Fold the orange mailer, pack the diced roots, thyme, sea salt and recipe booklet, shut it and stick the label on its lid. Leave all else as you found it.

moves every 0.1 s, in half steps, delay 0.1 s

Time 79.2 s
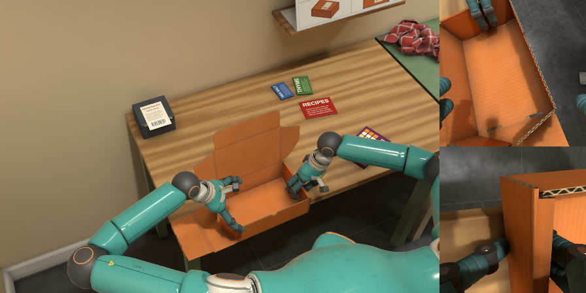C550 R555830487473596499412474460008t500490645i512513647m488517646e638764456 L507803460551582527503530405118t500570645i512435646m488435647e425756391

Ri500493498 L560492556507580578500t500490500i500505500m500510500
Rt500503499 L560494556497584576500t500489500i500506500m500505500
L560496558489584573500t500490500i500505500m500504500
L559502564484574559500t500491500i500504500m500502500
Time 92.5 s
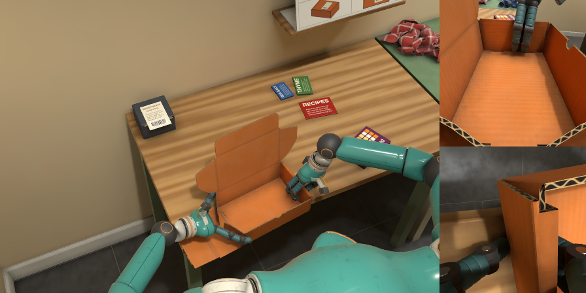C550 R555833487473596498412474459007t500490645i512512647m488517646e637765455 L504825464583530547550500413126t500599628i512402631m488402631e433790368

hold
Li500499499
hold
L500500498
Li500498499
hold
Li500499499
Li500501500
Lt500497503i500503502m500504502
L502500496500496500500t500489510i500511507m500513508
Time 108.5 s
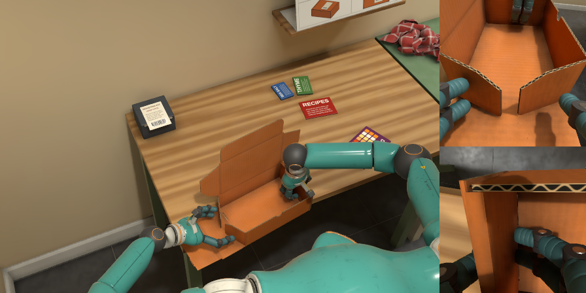C550 R553831488512597519417520447003t500487645i512508645m488507645e617758459 L494825455575547547553500415085t500553646i512450647m488451647e424774362

L547502530
L553500534t500502500i500497500m500498500e506502556
L554500536i500498500
L552500536t500502500i500497500
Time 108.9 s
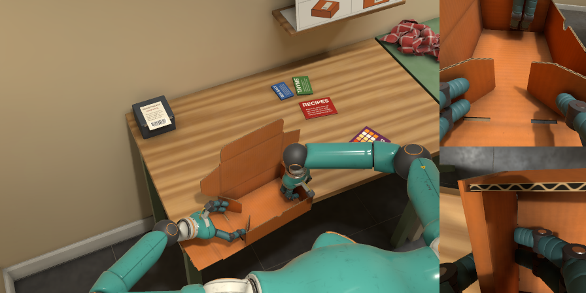C550 R554831488512597519417520447003t500487645i512508645m488507645e617758459 L503826461575547547553500415084t500551645i512450647m488450647e426776370

L543500530
L533500523
L518500511
hold
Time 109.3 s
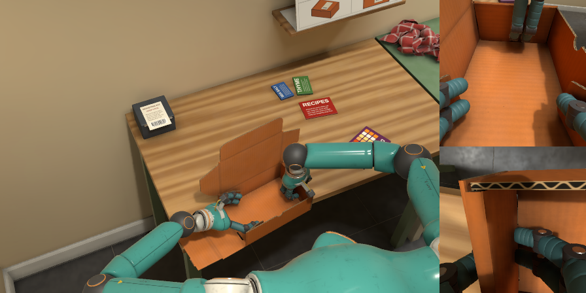C550 R554831488512597519417520447003t500487645i512508645m488507645e617758459 L513826467575547547553500415086t500552646i512449647m488450647e428777380

hold
Li500499499
L496500498t500496500i500503500m500504500
L477494487t500488500i500511500m500512500
L455488474i500512500
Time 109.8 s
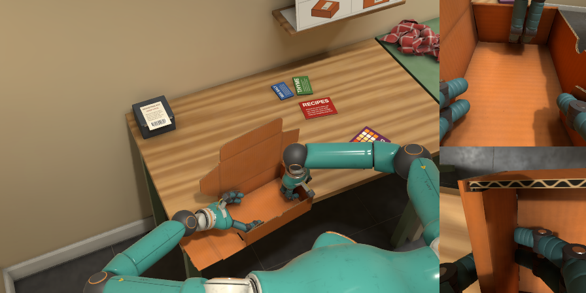C550 R554831488512597519417520447003t500487645i512508645m488507645e617758459 L513825467575547547553500415086t500552646i512449647m488450647e428777381

L432486459t500492500i500510500m500505500
L418484447t500496500m500504500
L409484440t500499500i500506500m500507500
L413486442t500486498i500515498m500516498
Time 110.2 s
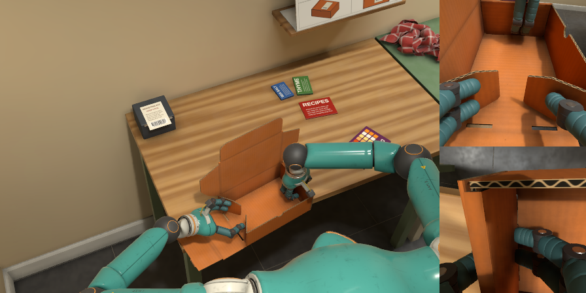C550 R554831488512597519417520447003t500487645i512508645m488507645e617758459 L499822459574547547554500416063t500540646i512461647m488460647e424773368

Rt500525486i500485494m500487495 L446492464t500499500i500499500m500501500
L482498489i500496500m500496500
hold
hold
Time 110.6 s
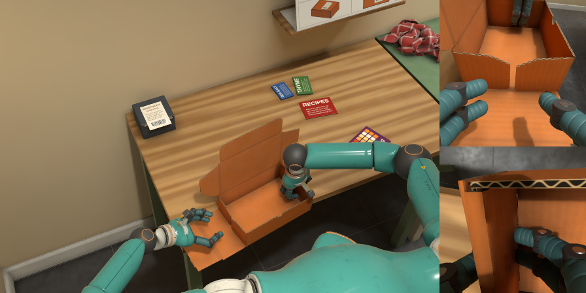C550 R554831488512597519417520447003t500487645i512508646m488507646e617758459 L487820451575547547553500415053t500536645i512466646m488466646e422769356

hold
Lt500501500
hold
Le508522492
Le517544483
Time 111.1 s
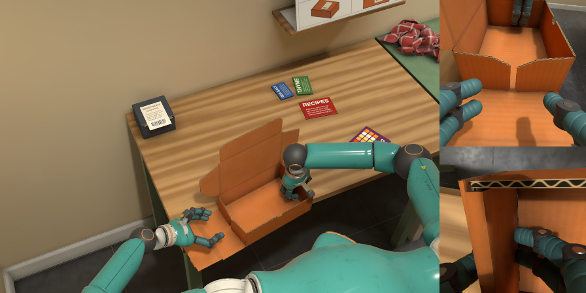C550 R554831488512597519417520447003t500487645i512508646m488507646e617758459 L487820451575547547553500415060t500539646i512462646m488462646e422769356

L500500500e523554481
R500504500 Le525554483
Le529558485
Le533560487
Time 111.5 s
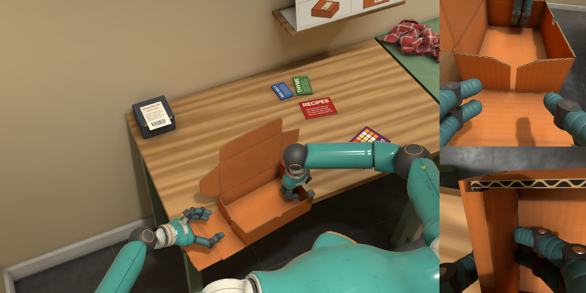C550 R553831488512597519417520447003t500487645i512508646m488507646e617758459 L487820451575547547553500415060t500539646i512462646m488462646e427780352

Le538562490
Re498494502 L500500500e542558490
L497502482500498502500e529536475
L492504460500494502500
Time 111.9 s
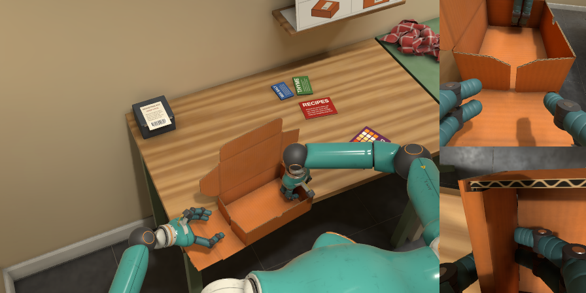C550 R553831488512597519417520447003t500487645i512508646m488507646e617757460 L487821451575547547554499416060t500539646i512462646m488462646e434793350

L485512429498488502500
L480514405498486502500
L477518389498484502500
L477520387498484500500
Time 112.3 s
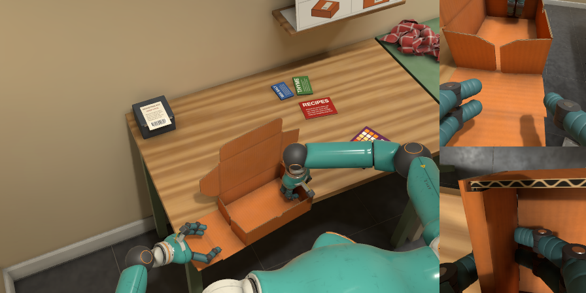C550 R553831488512597519417520447003t500487645i512508646m488507646e617757460 L484823437570549552560500420060t500539646i512462646m488462646e437791332

L482530401498486500500
L487546422498488500500
L494566456498492498500
L506578494498496498500
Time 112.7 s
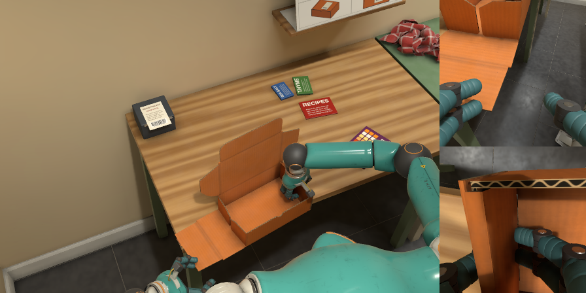C550 R553831488512597519417520447003t500487645i512508646m488507646e617757460 L479829416563550559568499427060t500539646i512462646m488462646e448786309

L523562523498500498500
L536534539
Rt500526485i500486494m500489496 L542516542
Rt500525487i500485492m500486493 L542504538i500498503
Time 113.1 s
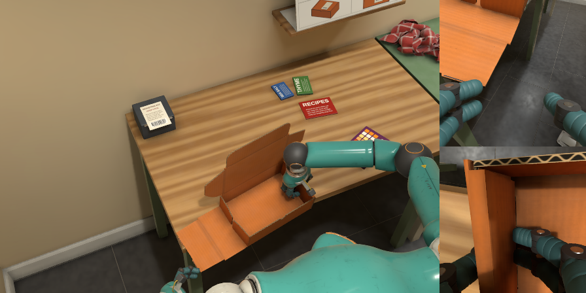C550 R554829489513597521417522448003t500485646i512506645m488505645e618756460 L482841417562550561571498429059t500539646i512464644m488462646e452792311

L525484527500502504500i500496503
L517458513504502508500i500493504
L521438515508504510500i500490504
L523432515510506512500i500491502m500503500
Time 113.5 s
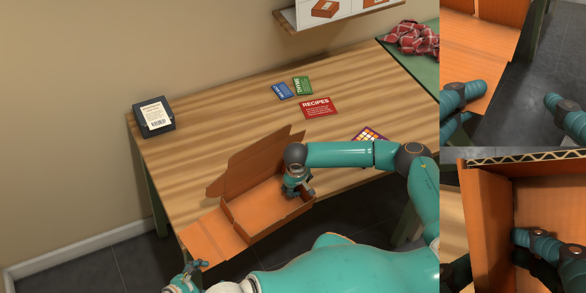C550 R554830489513597520417522448003t500484646i512504644m488504644e617757460 L487838422561550562571502429059t500539646i512466646m488460646e451793313

L525434517513506513500
L529438519517502513500i500500499m500502500
Ri500487494 L535444525530502511500i500503499
L543452532546502508500
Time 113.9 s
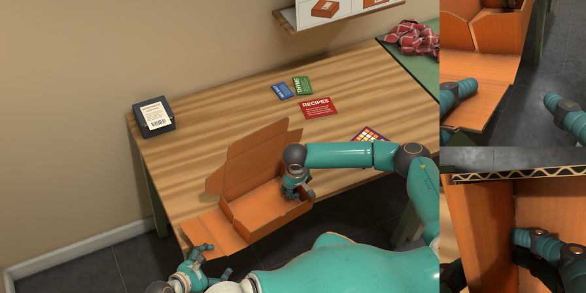C550 R554831488512597519417521447003t500484646i512504644m488505645e617757460 L492824425558549565568515428062t500539646i512458648m488462646e448790314

L550466536558504510500
L556478538563508511500i500502500
Ri500489495 L558490542559506516500
L558498546551502518500i500503499m500498501
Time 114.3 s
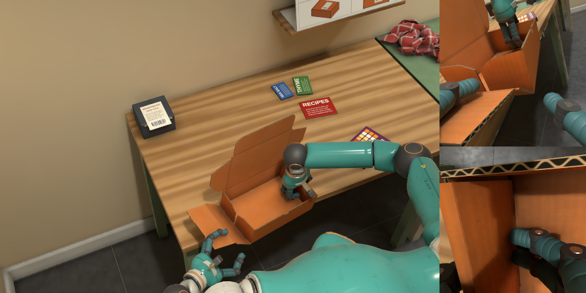C550 R554831488512597519418520447003t500483646i512504644m488505644e617757460 L502815433557525578564546438060t500539646i512460647m488465646e457799314

L548500546531504527500m500495501
L534498545514506537500i500505500m500492501
L522498539498506542500i500505500m500490500
L513502529481504535500m500489500
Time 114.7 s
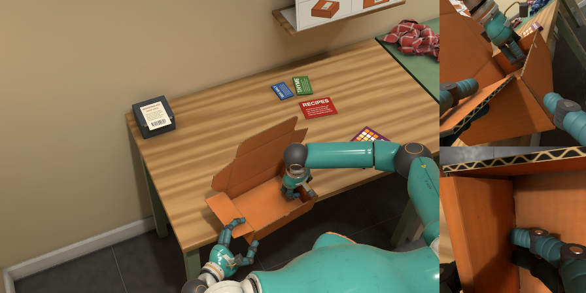C550 R554831488512597519418521447003t500483646i512504644m488504644e617757460 L512814442556516581550571451058t500539646i512459646m488469647e463808322

Rt500528486i500491497 L511510530469502531500i500509501m500490500
Ri500488495m500489495 L513514531463502532500i500512501m500490499
L519518533457506536500i500514502m500490499
Ri500490495 L525522531446516542500i500516502m500489499
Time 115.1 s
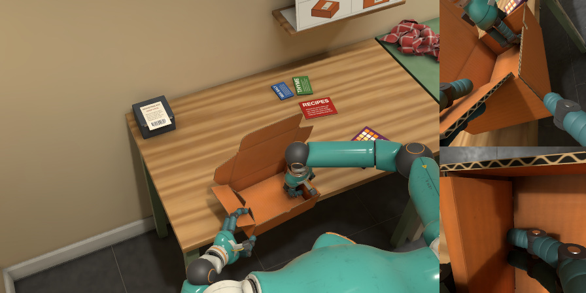C550 R556831490513597520417522449004t500480647i512501643m488501643e618757460 L512814446549542576534572439062t500539646i512454645m488466647e466815334

L531528529436520547500i500518502m500488500
L535530527430518547500i500519502m500486500
Ri500496498m500498499 L533524517442526544500i500519501m500483500e474446697
L524528503460542544500i500519501m500480500e448418642
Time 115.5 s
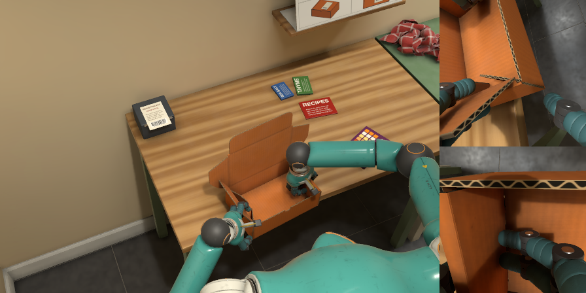C550 R558831491515597520417523449003t500473648i512495640m488494639e619757460 L512818450531581550514548414059t500539646i512457646m488470646e461815372

R500502502500500500500 L500502502502500498500i500518500m500478500e502504494
L502504502507490482500i500519500m500476500e528536459
R496500498 Li500517500m500474499
Ri500493497 Lm500478498
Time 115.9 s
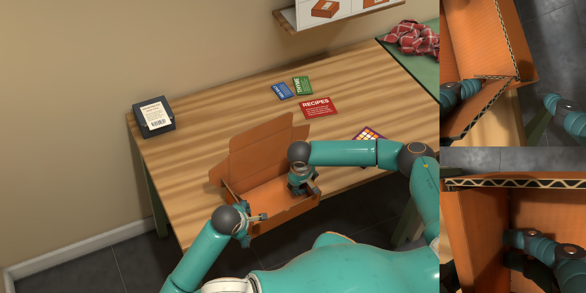C550 R559831491515597520417524450002t500478647i512498642m488497641e619757460 L512817450523586546513544411058t500539646i512462647m488466648e459812380

Ri500492496m500495498 L506506504496510500500m500478497
L508506502496508500500i500515499m500477496
L506506500494500496500m500476496e492492506
L504504498490492490500i500515499e482484509
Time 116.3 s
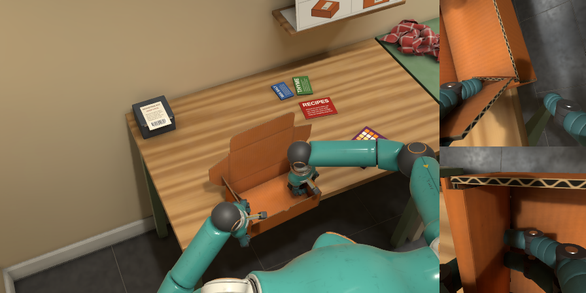C550 R559831491516597520417524450002t500478647i512499642m488497641e619756460 L511817451522587544512542410058t500539646i512463647m488465648e458811381

L500500494483480487500i500514499m500476496e477478513
L496498492479470483500e475474515
L490496490477466481500i500510499m500483497e468472511
Rt500530486i500489495m500493497 L485496487479466481500i500506499m500490498e464470504
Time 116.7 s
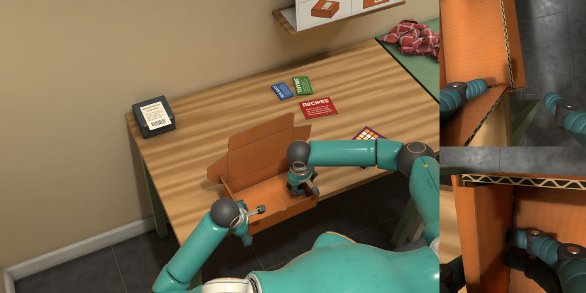C550 R558831491515597520417523450002t500480647i512501642m488498641e619756460 L511816450523589538530531410061t500539646i512469647m488452646e454807384

L475496483485476479500i500501500m500498500e453470476
L461498478493490476500i500497500m500504501e447472440
L451500474501498472500i500492501m500508502e454484404
L449502472509502470500i500489501m500513502
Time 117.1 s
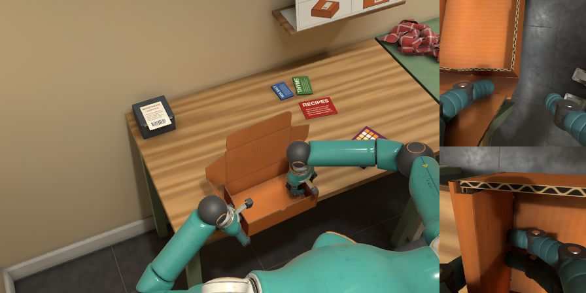C550 R558831491515597520417523449002t500480647i512501642m488499641e619756460 L506815446531589533550514415063t500539646i512474646m488445645e445801379

Rt500529486m500491496 L449504470515502467500i500490500m500514501
L447504470517500465500m500511501
L447504468517500467500
L447504468517500469500
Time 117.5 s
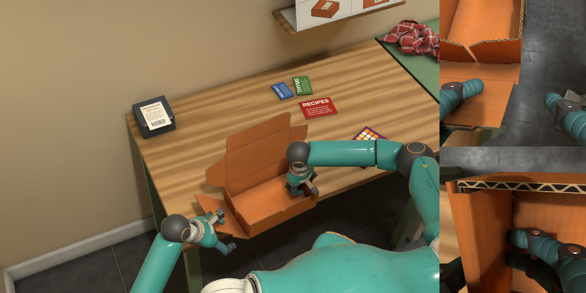C550 R558831491514597520417523449002t500480647i512501642m488499641e619756460 L495815440551576540552509415061t500539646i512463647m488459646e441801353

L449506468515498471500
L449508466515498473500e541512430
L449506466513500477500
L451506466511500480500
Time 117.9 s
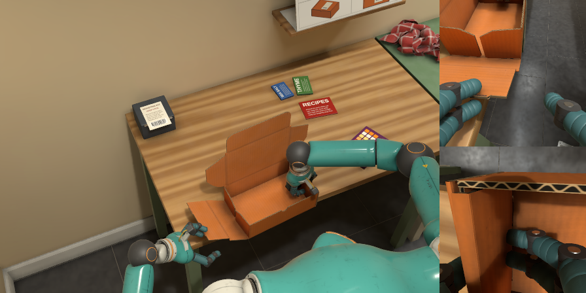C550 R558831491514597520417523449002t500480647i512501642m488499641e619756460 L483816433566558548555507417060t500539646i512462646m488462647e447802334

L461506474507500484500
L471504479505500488500
L486502491
L496502496
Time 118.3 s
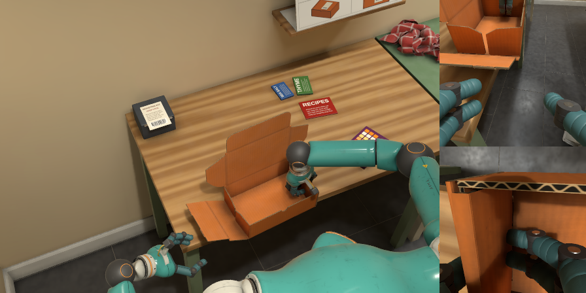C550 R558831491515597520417523449002t500480647i512501642m488499641e619756460 L475816427572546551556505417060t500539646i512462646m488462647e452803327

hold
hold
Rm500490495 L514516507498496502500
L529532515496492504500
L545542520496488506500
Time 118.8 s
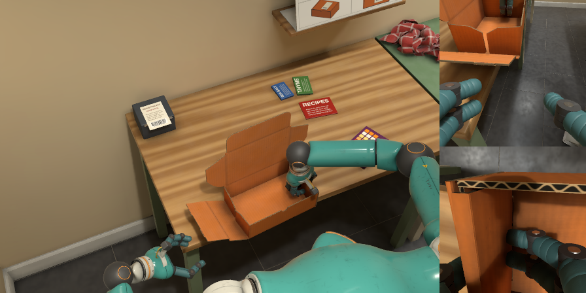C550 R558831491515597520417523449002t500480647i512501642m488499641e619756460 L475817427572546552556505418060t500539646i512462646m488462647e452803326

L553540526500488508500
L553528528504492508500
L547512526506496506500
L541488524508498508500
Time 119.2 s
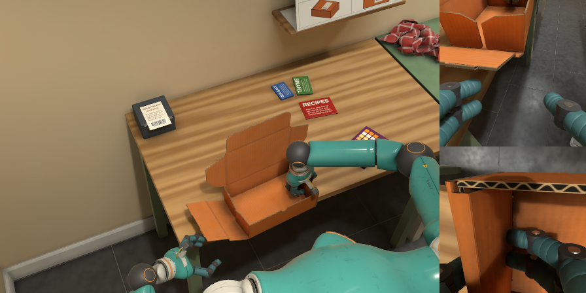C550 R558831491515597520417523449002t500480647i512501642m488499641e619756460 L485825432565550557562508422060t500539646i512462646m488462647e459808327

L539468522514498509500
L541460524530500507500
L545460530548502504500e558530498
L549468534560504505500e574534499
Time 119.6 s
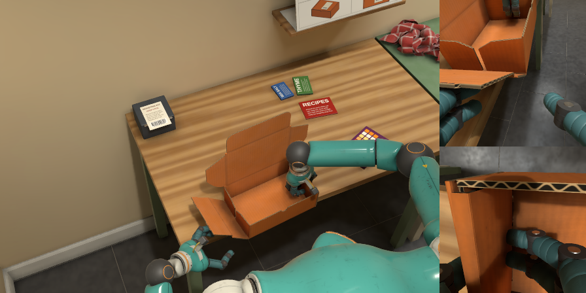C550 R558831491515597520417523449002t500480647i512501642m488499641e619756460 L494820438562545564562522424060t500539646i512462646m488462647e463811328

L556480538564506507500e576532505
L558490542561504511500e573528515
L558496540549502516500e563524521
L552500536529504531500
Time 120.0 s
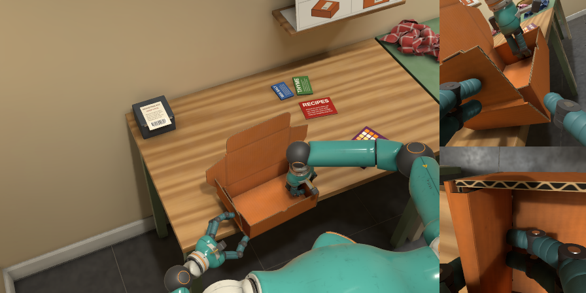C550 R558831491515597520417523449002t500480647i512501642m488499641e619756460 L506815446563517576557556440060t500539646i512462646m488462647e478818329

Rt500528487i500488494m500489494 L539498528514504541500
L519498517505502530500
hold
L500500500i500500501
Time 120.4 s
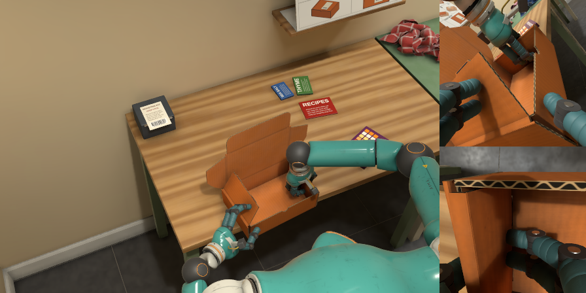C550 R558831491515597520417523449002t500480647i512501642m488499641e619756460 L515814452562519576541575448060t500539646i512462646m488462647e481820335

hold
L502500500496500502500
L508502506487500513500i500501500
L512504509475498523500
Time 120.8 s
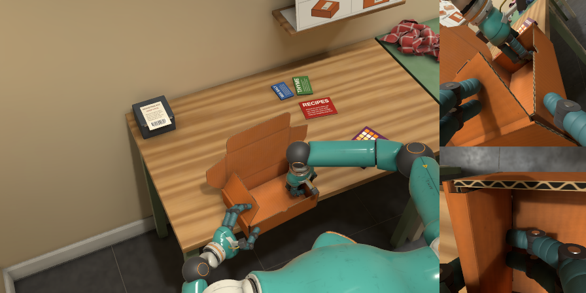C550 R558831491515597520417523449002t500480647i512501642m488499641e619756460 L515814452561521576540575447061t500539646i512461647m488462647e480820335

L512504511469496529500
L515506513465498531500e491512582
L515510515458506540500e473506625
L515516517446512548500e459490666
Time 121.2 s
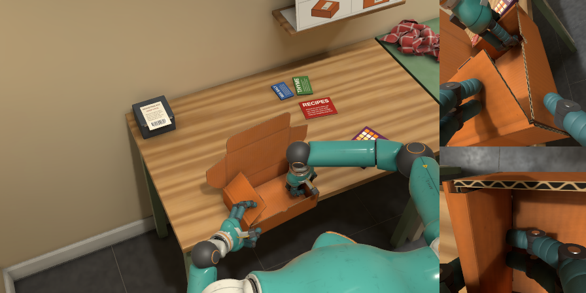C550 R558831491515597520417523449002t500480647i512501642m488499641e618756460 L517816454554547570526569433061t500539646i512462647m488461647e479822347

L511520518440510549500m500501500e464470682
L507518516440508549500e455444678
L498516502458518548500m500502500e432426637
L492510490478534545500e418416600
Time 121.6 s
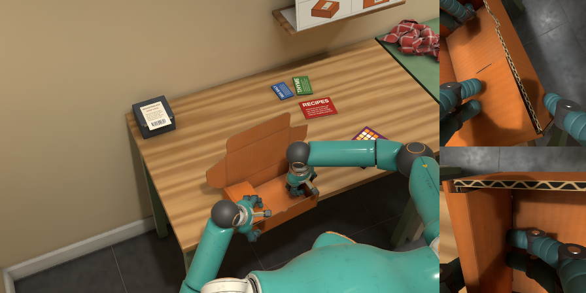C550 R558831491515597520417523449002t500480647i512501642m488499641e619756460 L520820456534585540501542409061t500539646i512462647m488461647e471817383

L489510484486542541500e423412577
L491506484488540539500e441414571
L494504490493524522500m500503500e470446541
L498502496496508508500
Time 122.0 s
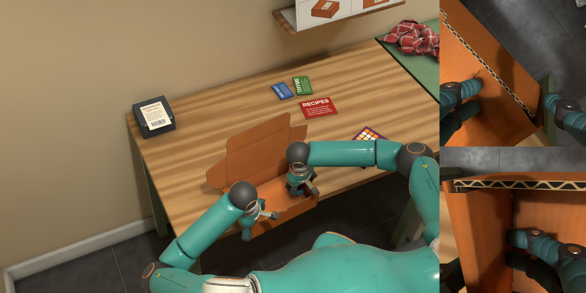C550 R558831491515597520417523449002t500480647i512501642m488499641e619756460 L517822454512597523465526410061t500539646i512462647m488460647e456798402

L500502498498502500500m500505499
hold
Lm500506499
L498502504498504502500t500496500i500504500m500502500
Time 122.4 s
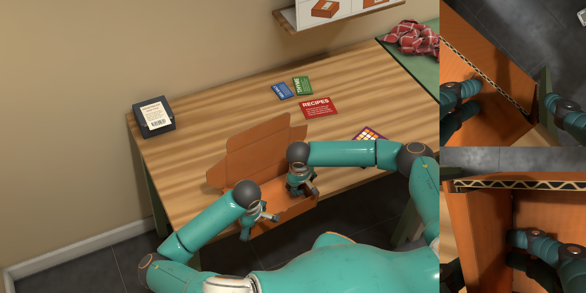C550 R558831491515597520417523449002t500480647i512501642m488499641e619756460 L517822453510597521461523411061t500539646i512462647m488460647e455796404

L493510518495524518500t500495500i500505500m500500501e490454538
L486520537489544534500t500495500i500505500m500499501e487414573
L478526553483548535500t500499500i500505500m500499500e495404578
L474528555477544527500t500495499i500504499m500506499e513428564
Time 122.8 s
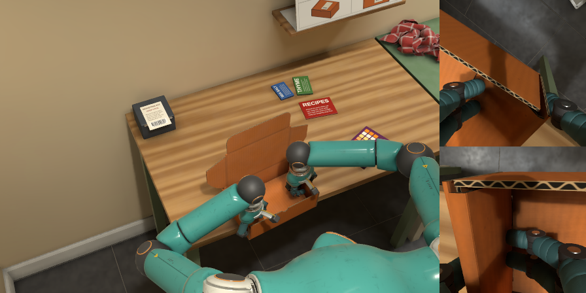C550 R558831491515597520417523449002t500480647i512501642m488499641e619756460 L515824457500599517443514419055t500535646i512466647m488460647e453787412

L482522541477550519500
L493518522483556513500t500494499i500504499m500506500
L498512508490540506500t500495500i500504500m500505500
Li500504500m500504500
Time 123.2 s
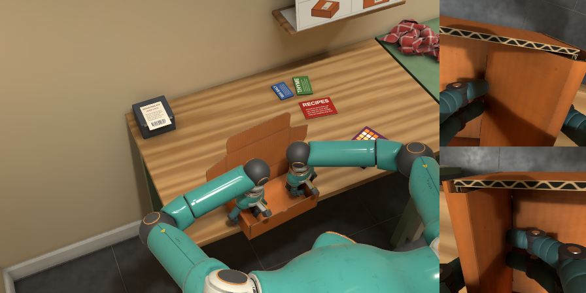C550 R558831491515597520417523449002t500480647i512501642m488499641e619756460 L512829465488599505417492445047t500531645i512469646m488465646e456776422

Lt500494499i500505499m500505499
Lt500493498i500506499m500505499
Lt500491498i500507499m500505499
L500502500500500498500t500491498i500507499m500504500
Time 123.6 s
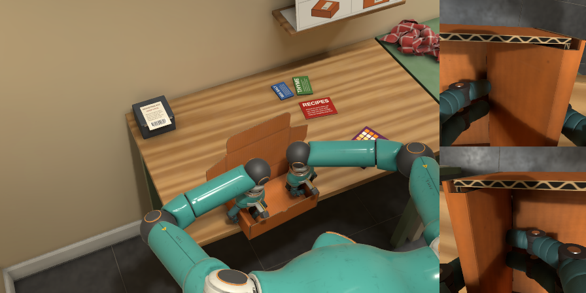C550 R558831491515597520417523449002t500480647i512501642m488499641e619756460 L511830466487599504413491451041t500529645i512472646m488470646e457775422

L498502500502500496500t500490498i500507499m500504500
Rt500528488m500488494 L496502498506500492500t500489498i500508499m500505500
L496500496507500488500t500489497i500508498m500505499
L496498496507500486500t500489497i500509498m500506499
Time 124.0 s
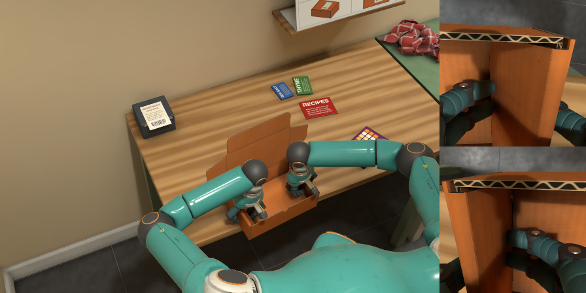C550 R558831491515597520417523449002t500480647i512500642m488499641e619756460 L511830465490599506413494451032t500525644i512476646m488475645e455776421

L494496496509500484500t500489497i500509498m500506499
L494494496509500482500t500489497i500509498m500506499
L494494496509500484500t500488497i500509498m500505499
L494496496509500486500t500488497i500510498m500506499
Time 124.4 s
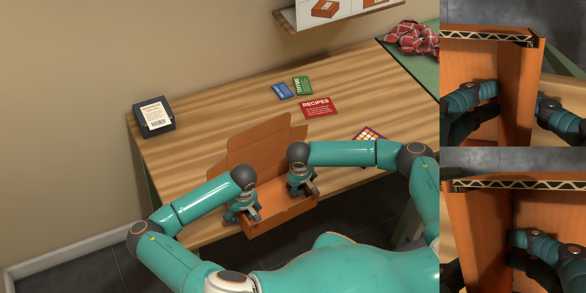C550 R558831491515597520417523449002t500480647i512500642m488499641e619756460 L509829465499599511413505451022t500520643i512481645m488481645e448777414

L492496496509500486500i500512497m500508498
L494496496507500488500t500489496i500515495m500510497
L494496496505500488500t500489496i500515495m500511496
L496496498506500490500i500515495m500511496
